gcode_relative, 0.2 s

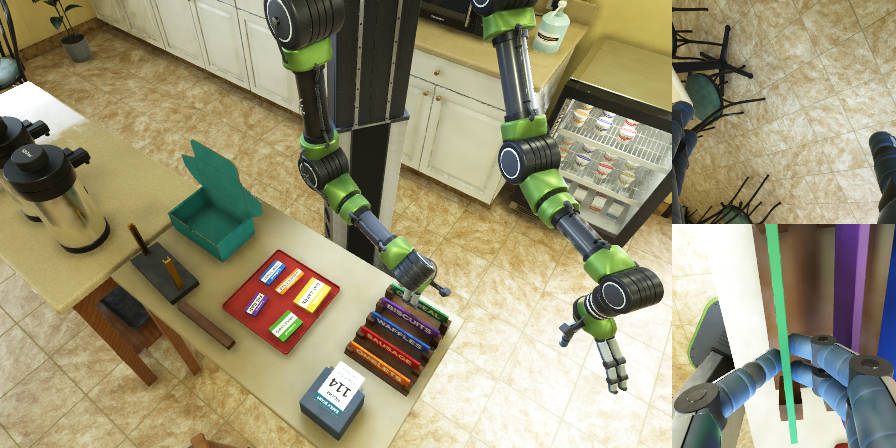R 396 -19 901, 0 0 -100, 59 -81 0, 0, tips 0 -8 144, 12 9 146, -12 9 146. L 727 221 1056, 48 0 -88, -88 0 -48, 126, tips 0 75 145, 12 -74 147, -12 -74 147. Base. Camera 914 -415 1977, -60 19 -77, 30 95 0

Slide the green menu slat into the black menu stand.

T1 G91 G1 X-0.1 Y0.3 Z6.6 A0.0 B0.0 C0.0 S0.6
T1 M100 (thumb) 0.0 1.0 -0.9
T1 M100 (index) 0.0 -1.1 -0.7
T1 M100 (middle) 0.0 -1.1 -0.7
